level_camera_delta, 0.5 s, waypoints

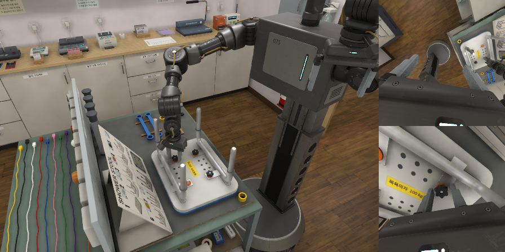R -74 813 815, 0 100 0, -93 0 36, 41. L 385 319 574, 0 100 0, -96 0 29, 110. Base. Camera 876, 0 61 79, 100 1 0

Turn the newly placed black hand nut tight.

R500500500500367500500 L500500500 B500500500
